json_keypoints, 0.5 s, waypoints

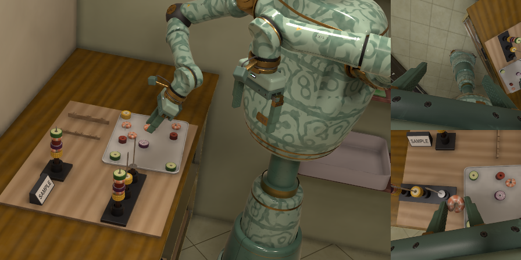R 327 -305 205, 43 -25 -87, -50 -87 0, 34. L 409 210 560, 0 0 -100, 0 -100 0, 110. Base. Camera 1271 1033 1254, -54 -64 -54, -80 58 12
{"right": {"points": [276.1, -275.5, 309.7, 340.9, -281.5, 205.3, 313.9, -328.5, 205.3]}, "left": {"points": [409.5, 210.3, 680.2, 409.4, 145.5, 560.1, 409.4, 275.5, 560.3]}, "base": [0.0, 0.0, 0.000]}

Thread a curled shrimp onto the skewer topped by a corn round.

{"right": {"points": [380.6, -205.1, 331.1, 443.8, -218.1, 226.9, 415.5, -259.2, 226.8]}, "left": {"points": [409.6, 210.8, 680.1, 409.5, 145.8, 560.1, 409.5, 275.8, 560.1]}, "base": [-0.1, 0.2, 0.000]}
